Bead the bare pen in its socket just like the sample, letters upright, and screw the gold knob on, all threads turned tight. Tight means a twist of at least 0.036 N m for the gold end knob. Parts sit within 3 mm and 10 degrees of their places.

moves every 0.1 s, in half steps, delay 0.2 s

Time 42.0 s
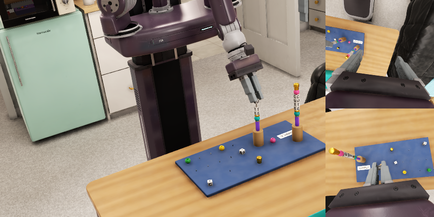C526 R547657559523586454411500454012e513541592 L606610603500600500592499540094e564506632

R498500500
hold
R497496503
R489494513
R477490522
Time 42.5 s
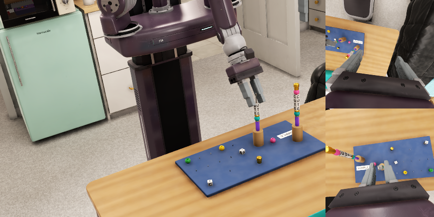C526 R547658559523586454411499454026e513542592 L606610604500600500592499540094e564506632

R457490517
R439494503500504498500
R427510471500514498500
R421528441500522500500
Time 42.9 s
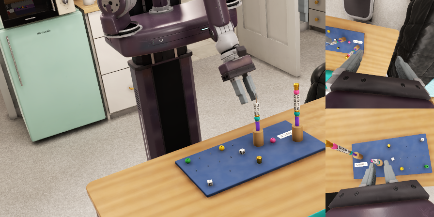C526 R539656562523586454411500455026e510539594 L606610604500600500592500540094e564506632

R427542421500528502500
R433550412500532502500e490546428
R436550409500532500500e489550422
R438548410500530500500
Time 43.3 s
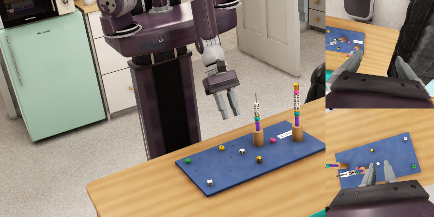C526 R523665546513586451404500474026e506547580 L606610603500600500592500540094e564506632

R436546409498528500500
R437544411498526500500
R448544422498520500500
R461544435498516500500
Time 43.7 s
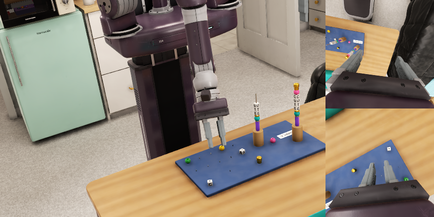C526 R510676526503586449400500495026e500558564 L606610603500600500592499540094e564506632

R477536458498510500500
R490524478498506500500
R496512491
hold
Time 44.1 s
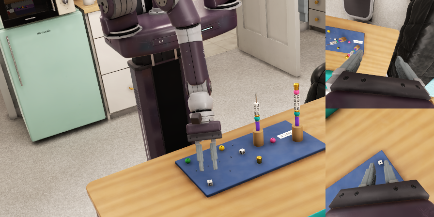C526 R504684516498586449400499504026e496567557 L606610603500600500592499540094e564506632

hold
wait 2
R500500500
hold
hold
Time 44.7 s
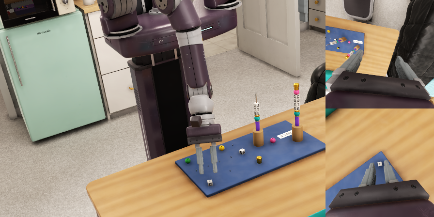C526 R505685516498586449400499504026e497567557 L606610603500600500592499540094e564506632

hold
R499510494
R499524488
R497528488
R498522490
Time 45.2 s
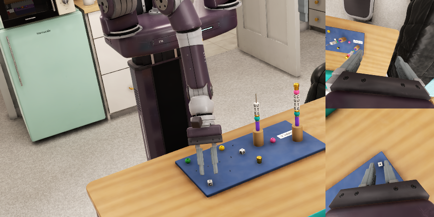C526 R505687515498586448400499504026e496570556 L606610604500600500592499540094e564506632

R499512494500500498500
R498502499500500498481
hold
hold
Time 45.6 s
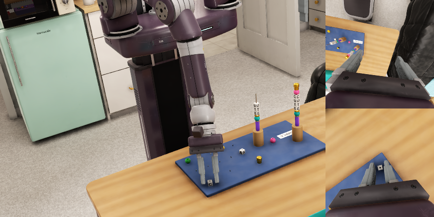C526 R505691513498586449400500504026e496574555 L606610603500600500592499540094e564506632

hold
R500496502
R507488511500498500500
R516474521500496500500
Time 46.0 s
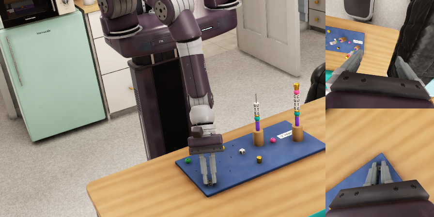C526 R505691513498586449400500504012e496574555 L606610603500600500592499540094e564506632

R530454538500488500500
R544436553500482500500
R550424562500474500500
R554420567502468500500
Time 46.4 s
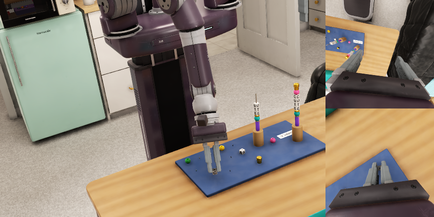C526 R511681520502585448400500495012e500564561 L606610603500600500592499540094e564506632

R556420568502466500500
R558420566500466500500
R556420566500468502500
R555422565502472501500
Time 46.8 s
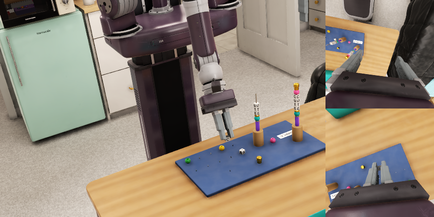C526 R524664535515585450404500471012e502547573 L606610604500600500592499540094e564506632

R550430560502480500500
R541440550502488500500
R530456536502492500500
R517474520
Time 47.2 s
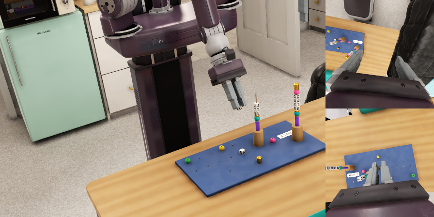C526 R535649547522586454410500456012e503533584 L606610604500600500592499540094e564506632

R507490511500498500500
R501496504
hold
hold
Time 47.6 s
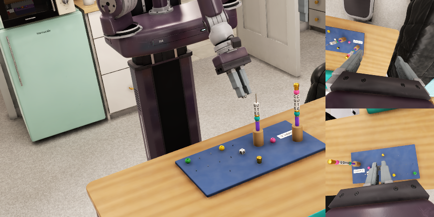C526 R538645550523586454411500454012e503530587 L606610603500600500592499540094e564506632

R496498501
R499498502
R514500515
R530500530
R538500536
R536500536
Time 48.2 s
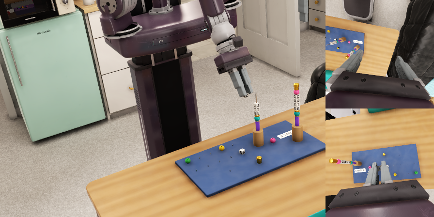C526 R541646553523586454411500454012e505531589 L606610603500600500592499540094e564506632

R525498527
R514498515
R506502507
R499506502
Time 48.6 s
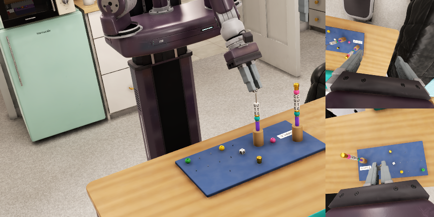C526 R548646559523586454411500454012e509532593 L606610604500600500592499540094e564506632

R496508501
R498508500
R498504500
hold
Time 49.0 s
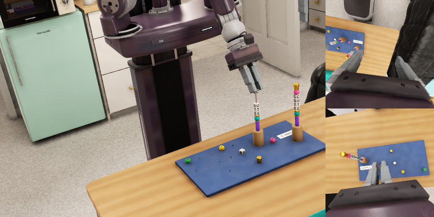C526 R548648559523586454411500454012e510533593 L606610603500600500592499540094e564506632

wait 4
R496500501
hold
hold
hold
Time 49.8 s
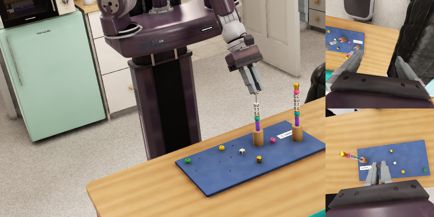C526 R548648559523586454411500454012e510534593 L606610604500600500592499540094e564506632

R496512501
R496526501
R496530501
R498524500500500498514
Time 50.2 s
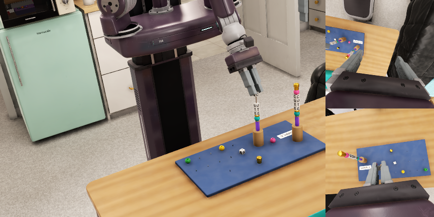C526 R547651559523586454411499454012e511536593 L606610604500600500592499540094e564506632

R496514501
hold
hold
R499496502
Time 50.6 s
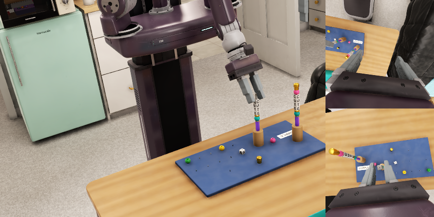C526 R547655559523586454411500454026e512540592 L606610604500600500592499540094e564506632

R493496512500502500500
R488498526500508500500
R487510538498518499500
R492526543495528497497
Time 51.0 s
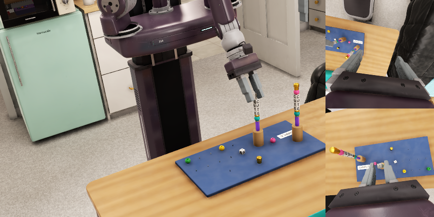C526 R546655562522586453410500457026e512539595 L606610603500600500592499540094e564506632

R511550534493538498500
R526572520491546498500
R539582501489550499500
R545582483491550498500
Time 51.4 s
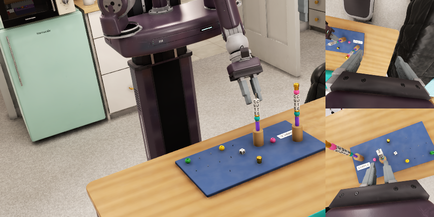C526 R548665569509582444401500484023e522552604 L606610604501600500592499540094e564506632

R538570472491544498500
R529556468494538500500
R516536473496526499500
R506520482498514499500
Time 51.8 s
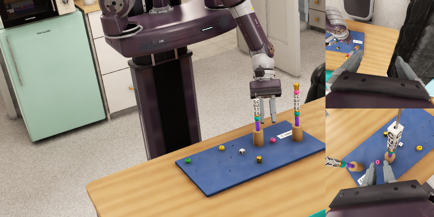C526 R557682564488579439402499519023e529577603 L606610603501600500592499540094e563506632

R502508491498506499500
hold
hold
hold
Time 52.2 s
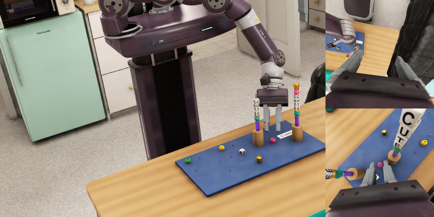C526 R558685561483578439403499526023e529583602 L606610604500600500592499540094e563506632

hold
hold
R497510495
R495524489
R493526489
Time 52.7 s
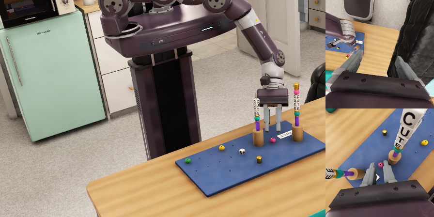C526 R558686561484578439403500525023e528584602 L606610604500600500592499540094e563506632

R494522491
R497514495
R498504499500500498486
hold
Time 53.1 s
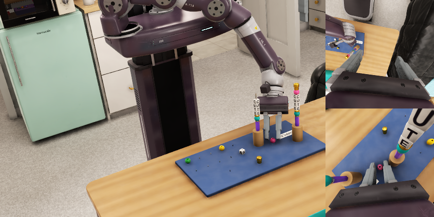C526 R557691558484578439403500525023e528589600 L606610603500600500592499540094e563506632

hold
hold
R498496500
R501484504500498500500
R505466511500494500500
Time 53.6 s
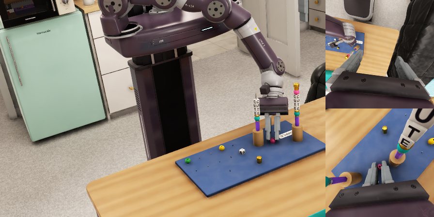C526 R557691558484578439403500526015e528589600 L606610604500600500592499540094e563506632

R503438520500490500500
R497414528500490500500
R485402531500488502500
R471396532500488502500
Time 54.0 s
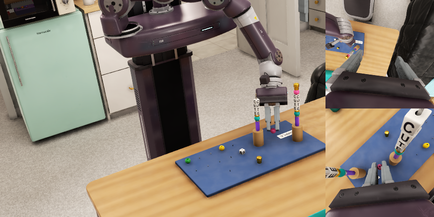C526 R558679562489578438402501519015e528574603 L606610604500600500592500540094e564506632

R458398531500490502500
R451402529499494502500
R452414524499498502500
R459428518500500502500
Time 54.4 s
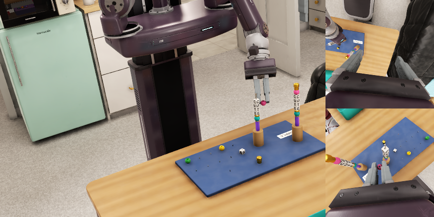C526 R551657569494578437401501510015e523549608 L606610604500600500592500540094e564506632

R470450512
R479470505
R488486503
hold
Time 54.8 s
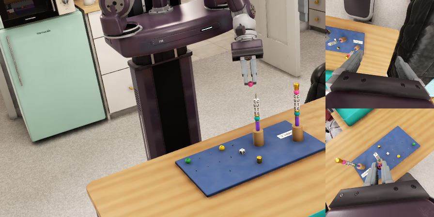C526 R544645572494578438400500510015e517538610 L606610604500600500592500540094e564506632

R498498500
hold
R499498496
R503498479
R507500461
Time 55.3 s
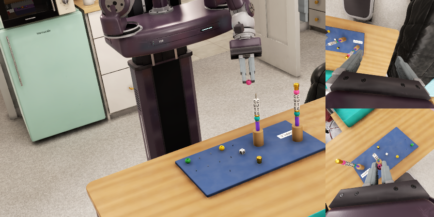C526 R544645572493578438401500510015e517537609 L606610604500600500592499540094e564506632

R508502451
R508502451
R506500466
R501498481
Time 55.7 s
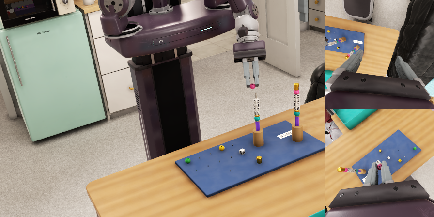C526 R546646562493578438401499510015e518539603 L606610603500600500592499540094e564506632

R500502494
R498506500
R496508501
R496508501
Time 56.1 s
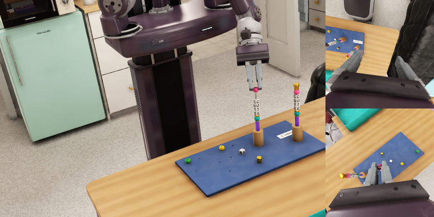C526 R547646559493578438401500510015e518540601 L606610604500600500592499540094e564506632

R498506500
hold
hold
hold
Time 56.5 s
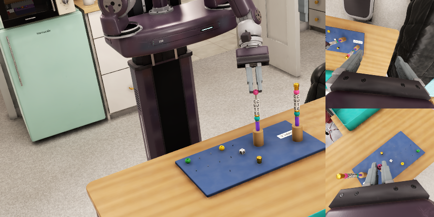C526 R547648559493578438401500510015e519541601 L606610603500600500592499540094e564506632

R496506501
R496512501
R498514500
R498512500500500498516
R496506501
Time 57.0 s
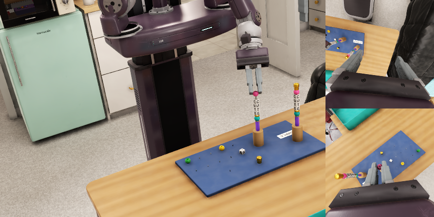C526 R547650559493578438400500510015e519543601 L606610604500600500592499540094e564506632

hold
hold
R498496499
R498490490
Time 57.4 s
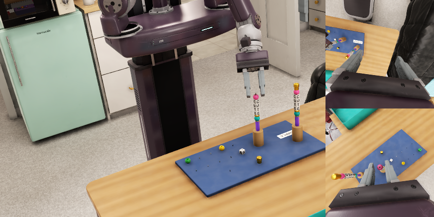C526 R546651559494578438400500510031e520544601 L606610604500600500592499540094e564506632

R495484479502496501500
R495490462513484501500
R494500450525472500500
R492520444531464501500
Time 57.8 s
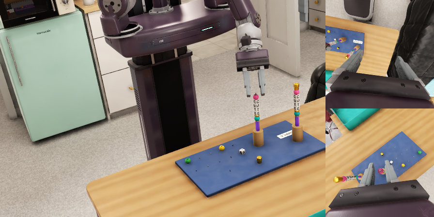C526 R546649554497581441400499504031e517541596 L606610604500600500592500540094e564506632

R494540444534460504500
R495550454532462506500
R494550467526468506500
R493550471522472505500
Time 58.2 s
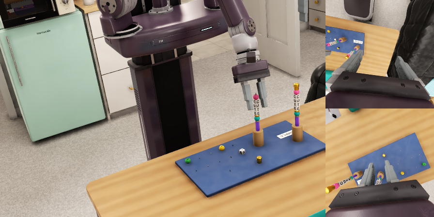C526 R545657543508593464403499476031e513542579 L606610603500600500592499540094e564506632

R494554475520474507500
R492558477521474509500
R493560479521472509500
R492560485521472509500
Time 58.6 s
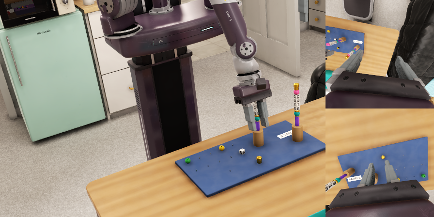C526 R544670536507598482410499457031e513552567 L606610604500600500592499540094e563506632

R489562490519470512500
R491548496516476508500
R494528501512484505500
R496512501505492503500
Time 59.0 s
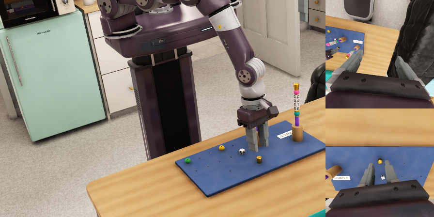C526 R543683534501600498420500440031e512568560 L606610603500600500592499540094e563506632

hold
R498498500500498500500
hold
hold
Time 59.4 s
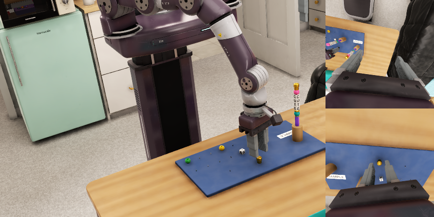C526 R543685534500600500423500437031e511570560 L606610604500600500592499540094e563506632

R499502502500506500500
R499504502500512500500
R499510502500516500500
R499514502500516500500
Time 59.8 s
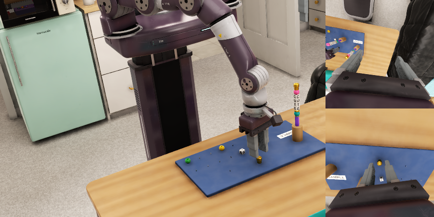C526 R543685534500600500420500440031e512571560 L606610603500600500592499540094e564506632

R498518500500512498500
R498522500
R496518501500502500500
hold
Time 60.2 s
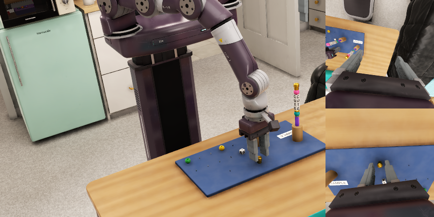C526 R543690534500600500415500447031e512575560 L606610604500600500592499540094e564506632

hold
R499498502498500500479
hold
R498498500
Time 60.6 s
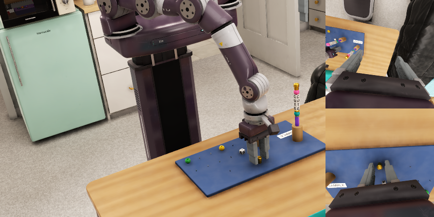C526 R543691534499600500415500448017e512576560 L606610604500600500592499540094e564506632

hold
hold
R498490500500500498494
R497476503500500498504
R493454514
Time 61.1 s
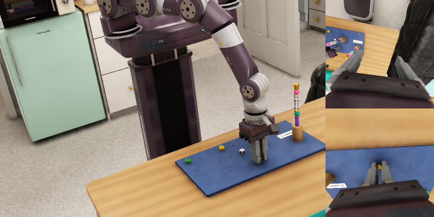C526 R543690534500600500415500447014e512576560 L606610603500600500592499540094e564506632

R490430525
R484414537502498501500
R483408546
R483404549502498501500
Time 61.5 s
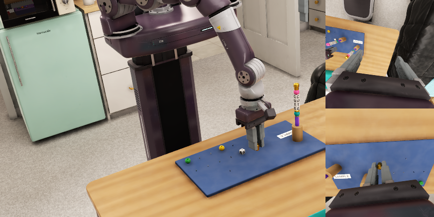C526 R541676539501600499415500447015e512559562 L606610604500600500592500540094e564506632

R485404549500498502500
R493406553500498502500
R500414558502496501500
R511432559
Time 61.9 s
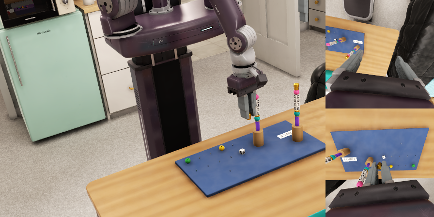C526 R539655550500600499416500446015e508538571 L606610604500600500592500540094e564506632

R520456557502498501500
R524476546
R518490531
R508496516
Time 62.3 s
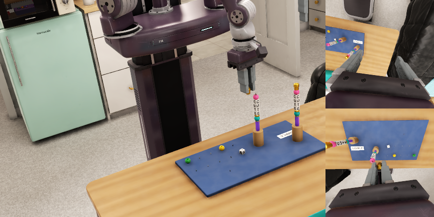C526 R543645561499600500417499444015e508530580 L606610604500600500592499540094e564506632

R501498506500498498500
hold
R496498501500500500500
hold
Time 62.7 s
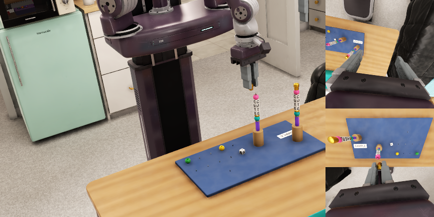C526 R544645563500600500418500443015e509530581 L606610603500600500592499540094e564506632

hold
R505500495
R511502487
R513502486
R508502492
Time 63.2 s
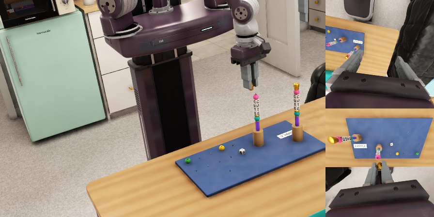C526 R545645562500600500417500444015e509531581 L606610604500600500592499540094e564506632

R503502497
R500504500
R498508500
R496510501
